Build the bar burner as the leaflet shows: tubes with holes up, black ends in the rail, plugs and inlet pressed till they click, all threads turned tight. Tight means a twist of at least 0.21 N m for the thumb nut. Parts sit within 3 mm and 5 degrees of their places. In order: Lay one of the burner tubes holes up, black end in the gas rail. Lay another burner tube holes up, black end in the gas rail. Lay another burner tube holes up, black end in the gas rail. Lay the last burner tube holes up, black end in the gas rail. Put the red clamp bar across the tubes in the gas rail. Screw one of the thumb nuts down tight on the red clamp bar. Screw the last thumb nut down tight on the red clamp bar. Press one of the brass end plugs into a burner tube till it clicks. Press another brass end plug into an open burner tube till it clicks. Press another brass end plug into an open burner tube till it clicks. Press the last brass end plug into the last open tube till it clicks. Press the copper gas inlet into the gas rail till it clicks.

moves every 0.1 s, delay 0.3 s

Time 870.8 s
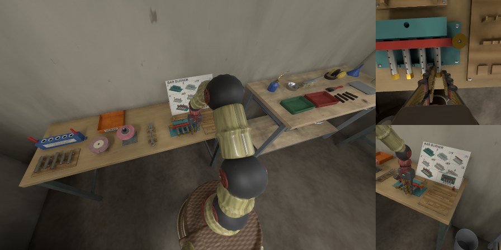C551 R513702398500600499596500528019e527557327

hold
R501498500
hold
hold
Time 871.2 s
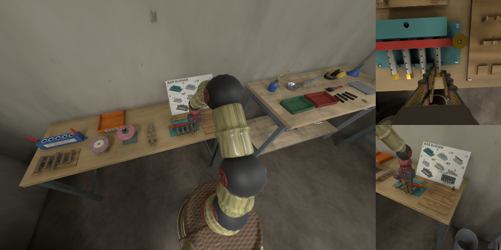C551 R512702399500600499596500528019e527557327

R500498500
R500498500501500501510
R500498500501500501508
hold
hold
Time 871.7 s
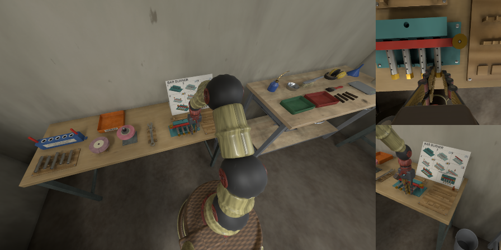C551 R513702398500600499596500528019e527557326

hold
hold
R501498500501500500500
hold
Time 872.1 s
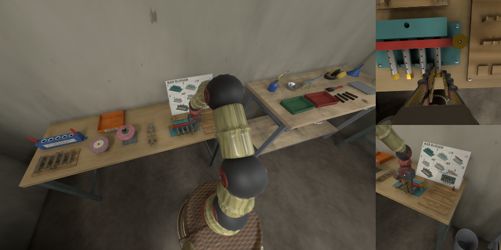C551 R513702398500600500596500528024e527557326

hold
hold
R500489499
R500480500501501500497
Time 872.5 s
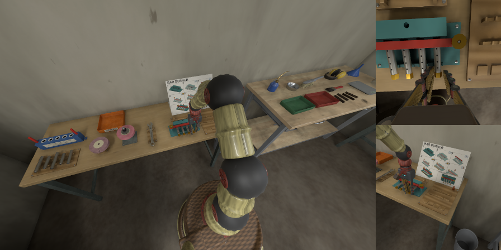C551 R513702398500600500596500528027e527556326

R503474502
R508473507500500500500
R518476523
R529482538
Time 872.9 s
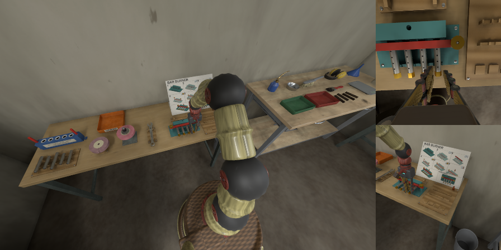C551 R513696399500600501596500527027e528553322

R537490548
R540495553
R540498554
R540499553
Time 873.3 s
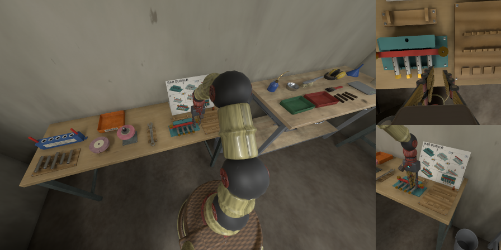C551 R522688411500600501596500528024e533556329

R540499553
R540499553
R539500552
R536500549
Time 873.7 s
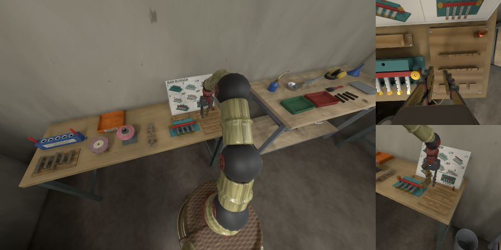C551 R539687434499600500596501528024e541568344

R529501540
R522502530
R513503517
R505504507
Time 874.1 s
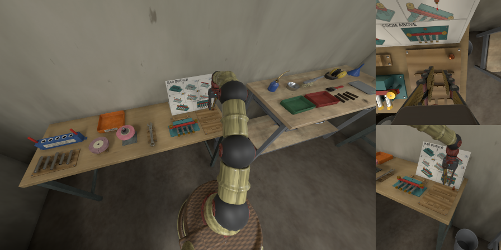C551 R555688456499600500596501528024e548585358

R500502501
R499500499
hold
R499499498500500500500
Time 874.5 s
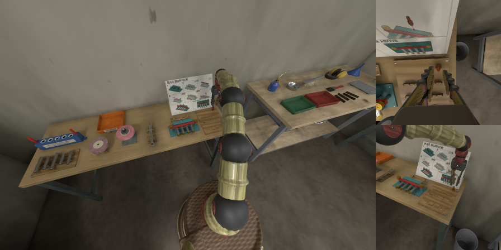C551 R560690463499600500596501528024e550592361

hold
R499502499
R499506499500501500500
R499510498
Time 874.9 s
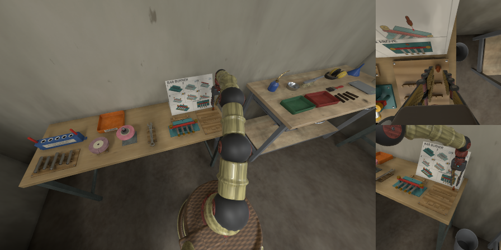C551 R560691463500600500596500528024e550592362

R500511498
R500509498
R500506498
hold
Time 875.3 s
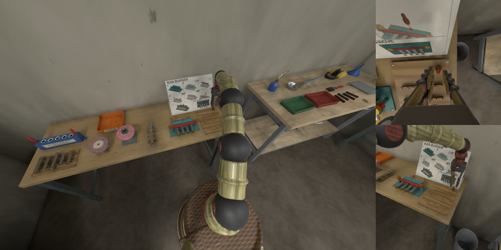C551 R560695464499600500596500527024e550594362

R499499498
hold
R499498499500500500476
hold
